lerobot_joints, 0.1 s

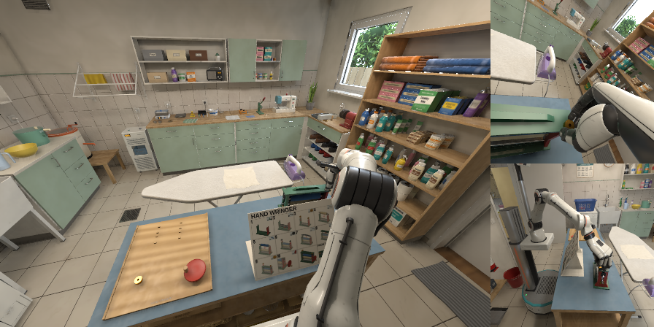R joints 43 36 76 -1 37 -23, 646 -491 203, -1 0 -100, 82 -57 0, 19, tips 29 46 176, 25 90 178, 3 82 178, -14 60 88, -31 58 79. Torso joints 587. Base. Camera 30 135 816, 83 -18 -53, -21 -98 0
{"j1.pos": 42.8, "j2.pos": 35.6, "j3.pos": 76.3, "j4.pos": -1.0, "j5.pos": 36.9, "j6.pos": -23.1, "grip.pos": 14, "thumb_x.pos": 29.3, "thumb_y.pos": 46.0, "thumb_z.pos": 176.5, "index_x.pos": 24.7, "index_y.pos": 90.2, "index_z.pos": 177.6, "middle_x.pos": 3.5, "middle_y.pos": 81.7, "middle_z.pos": 178.2, "ring_x.pos": -14.0, "ring_y.pos": 59.5, "ring_z.pos": 88.3, "little_x.pos": -31.1, "little_y.pos": 58.2, "little_z.pos": 79.3, "t1.pos": 587.3, "forward.pos": 0.0, "left.pos": 0.0, "turn_left.pos": 0.0}

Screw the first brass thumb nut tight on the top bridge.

{"j1.pos": 42.7, "j2.pos": 35.6, "j3.pos": 76.3, "j4.pos": -1.0, "j5.pos": 37.0, "j6.pos": -23.0, "grip.pos": 17, "thumb_x.pos": 32.3, "thumb_y.pos": 42.0, "thumb_z.pos": 176.5, "index_x.pos": 24.7, "index_y.pos": 95.2, "index_z.pos": 177.6, "middle_x.pos": -0.5, "middle_y.pos": 83.7, "middle_z.pos": 178.2, "ring_x.pos": -14.1, "ring_y.pos": 59.5, "ring_z.pos": 88.6, "little_x.pos": -30.8, "little_y.pos": 58.2, "little_z.pos": 79.3, "t1.pos": 587.3, "forward.pos": 0.1, "left.pos": 0.2, "turn_left.pos": 0.0}
